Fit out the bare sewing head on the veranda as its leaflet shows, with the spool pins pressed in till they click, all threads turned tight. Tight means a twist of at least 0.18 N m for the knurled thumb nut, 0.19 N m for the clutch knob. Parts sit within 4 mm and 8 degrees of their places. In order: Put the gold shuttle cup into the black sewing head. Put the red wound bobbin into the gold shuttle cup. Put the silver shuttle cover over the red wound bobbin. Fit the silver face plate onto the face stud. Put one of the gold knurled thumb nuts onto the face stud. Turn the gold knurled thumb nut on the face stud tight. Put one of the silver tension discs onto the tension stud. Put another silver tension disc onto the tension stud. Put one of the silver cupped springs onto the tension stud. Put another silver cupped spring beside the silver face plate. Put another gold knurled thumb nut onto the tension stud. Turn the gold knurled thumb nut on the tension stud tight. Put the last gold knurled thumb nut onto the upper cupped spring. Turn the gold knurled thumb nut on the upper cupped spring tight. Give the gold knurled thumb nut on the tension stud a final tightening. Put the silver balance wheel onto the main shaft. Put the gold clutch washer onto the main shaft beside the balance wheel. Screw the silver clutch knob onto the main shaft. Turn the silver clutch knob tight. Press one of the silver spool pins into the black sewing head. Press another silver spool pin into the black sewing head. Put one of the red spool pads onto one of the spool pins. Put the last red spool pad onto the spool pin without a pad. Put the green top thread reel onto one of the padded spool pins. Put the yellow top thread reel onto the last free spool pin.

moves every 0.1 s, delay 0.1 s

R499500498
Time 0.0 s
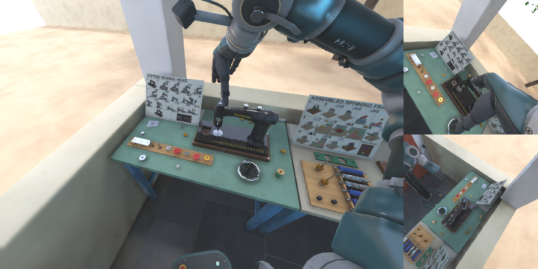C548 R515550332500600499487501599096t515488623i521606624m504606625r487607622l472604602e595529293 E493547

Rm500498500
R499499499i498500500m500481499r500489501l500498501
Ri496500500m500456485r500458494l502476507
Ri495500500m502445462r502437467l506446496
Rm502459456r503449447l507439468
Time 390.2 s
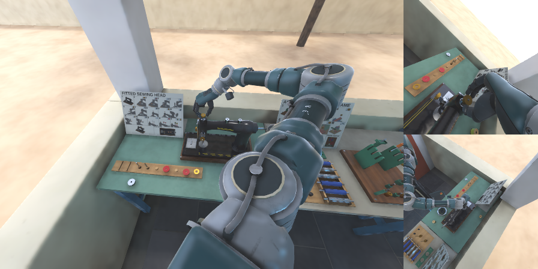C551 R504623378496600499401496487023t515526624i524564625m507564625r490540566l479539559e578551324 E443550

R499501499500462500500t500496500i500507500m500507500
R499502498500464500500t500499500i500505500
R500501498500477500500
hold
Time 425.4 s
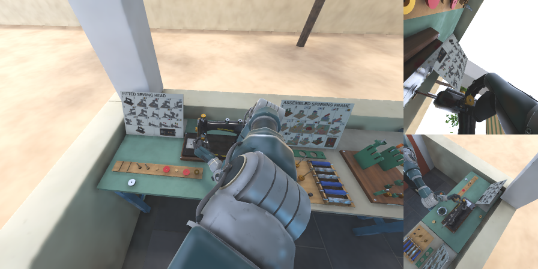C551 R503654360503500600402479503016t510529624i524558625m507562625r490540559l479540553e556584332 E443550

hold
Rt513531488m498483492r500501499l500501499
R500497498501500502500
R501496498501500506500
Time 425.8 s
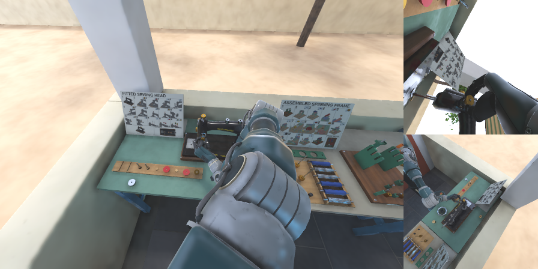C551 R503654360503499600403476503016t510529624i524558625m507562625r490542557l478541551e555584332 E443550

R501496499501500511500t514532487i496483493r499501499
R501496499501501509500
hold
hold
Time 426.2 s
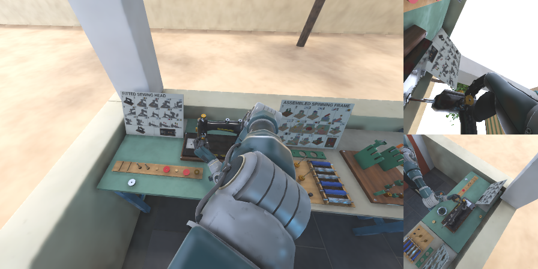C551 R503654360503499600406466503017t511528624i524559626m507561625r490543556l478541551e555586331 E443550

R501497498501500501500t510524492i497486494m498487494
Rt504509498i499495498m499496498
Rt500499500i499500500m501501500
Rt498499500i499500500m501505501
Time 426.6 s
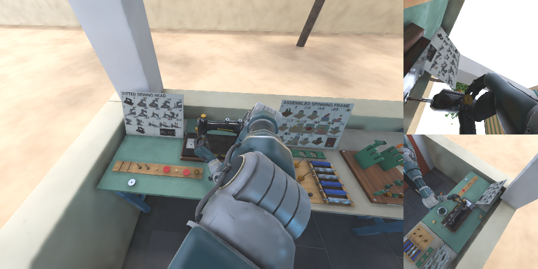C551 R503653360503499600406465503018t513528624i525562626m506560624r490543556l478541551e555586331 E443550

Rt498498500i499500500m501504501
Rt499498499i500501499m500504500
Rt500495499i500506499m500506500r500499501l500499501
Rt502493500i500512499m500509500r501497503
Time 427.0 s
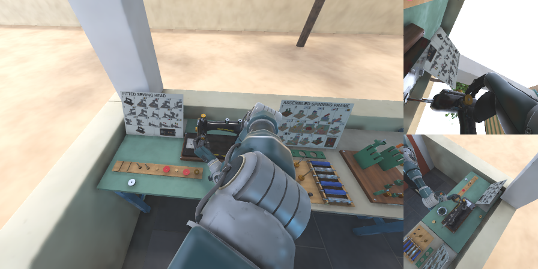C551 R503653360503499600406465503023t511525624i524563626m507565625r490543556l478541551e555587331 E443550

Rt503496501r500498506l500499504
Ri500505500r500499504
Rt502501500r500500503l501499506
R500500498t501501500i500499500r500500502
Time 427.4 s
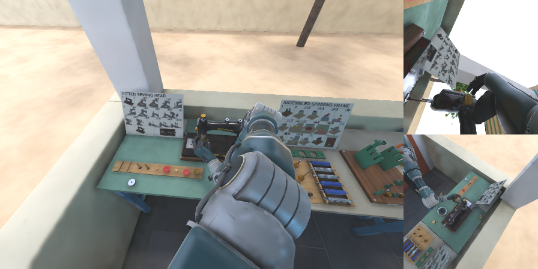C551 R503653360503499600406465503038t514520624i524574625m507573625r490540561l478540555e554587331 E443550

R500501498m499500500r500500502l501499504
R499501497r500500502
R499501496r500500502
R499500492r500500502
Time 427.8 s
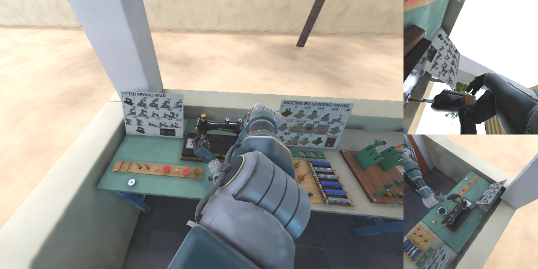C551 R503654360503499600406465503037t515521624i524573625m506573625r490540564l479539559e554587331 E443550

R499499489r500500502
R499499491
hold
hold
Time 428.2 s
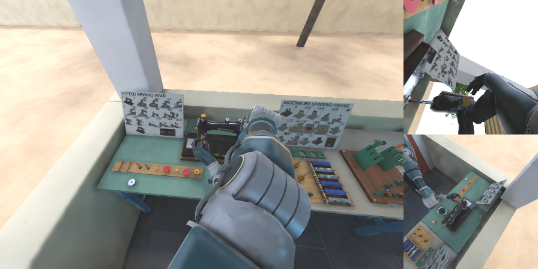C551 R502654357503499600406465503037t515521624i524573625m506573625r490540566l479539559e554588331 E443550

hold
R499499490499500499500
R499498481497499499500
R500495479490497497500
R501491485484494494500
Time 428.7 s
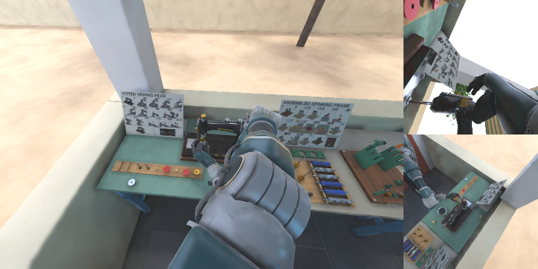C551 R502654352502502600406466503037t515521624i524573625m506573625r490540566l479539559e556586331 E443550

R502488491478492492500
R502487494475492492500
R502486497473491492500
R502486498473491491500
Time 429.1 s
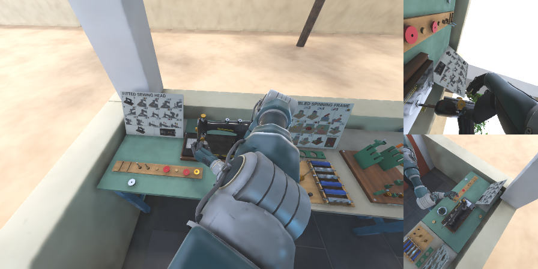C551 R502651348495534594402478502037t515521624i524573625m506573625r490540566l479539559e565565332 E443550

R502486500473491491500
R502486501472491491500
R502487503472491491500e522450477
R501488503472491491500e519461477
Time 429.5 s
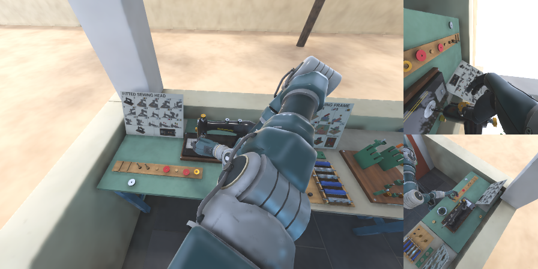C551 R503647348491564576401490497037t515521624i524573625m506573625r490540566l479539559e573546328 E443550

R500489504472491492500e514475481
R500491505472491492500
R500494506473491491500
R500496506473491491500
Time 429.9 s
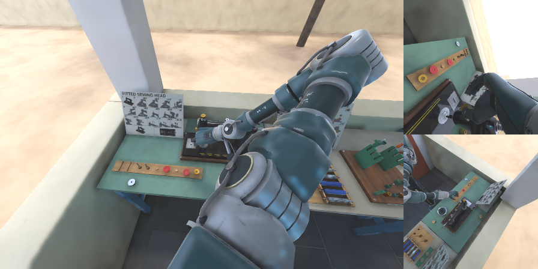C551 R504644350493590544401499486037t515521624i524573625m506573625r490540566l479539559e579534320 E443550

R498500507476491493500
R496503507480492496500
R496504507485494497500
R497501507489496498500
